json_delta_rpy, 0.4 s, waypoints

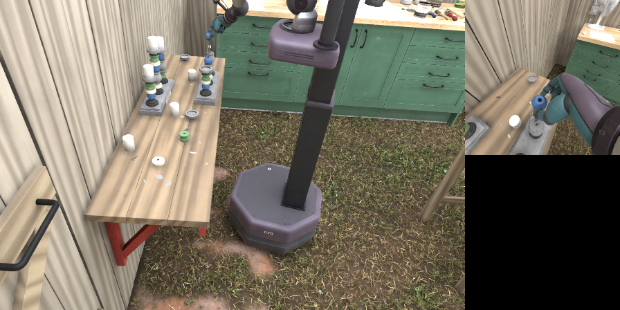R 485 -197 1026, 49 21 -85, 39 -92 0, 19, tips 15 23 124, 15 69 125, 7 45 62, -10 43 56, -22 42 51. Base. Camera -2 1367 1625, 16 -75 -64, -97 -25 6

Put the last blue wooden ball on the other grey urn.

{"arm": {"position": {"x": -45.6, "y": 18.1, "z": 1.4}, "rotation": {"roll": 0.2, "pitch": 0.1, "yaw": 0.1}, "grip": 0.04, "thumb": {"thumb_x": 1.4, "thumb_y": 14.9, "thumb_z": -3.1}, "index": {"index_x": 1.8, "index_y": -14.5, "index_z": -3.6}, "middle": {"middle_x": 0.0, "middle_y": -0.8, "middle_z": 0.5}, "ring": {"ring_x": -0.1, "ring_y": 0.3, "ring_z": -0.3}, "little": {"little_x": 0.7, "little_y": -0.8, "little_z": 0.8}}, "base": {"forward": 0.2, "left": 0.0, "turn_left": 0.0}}
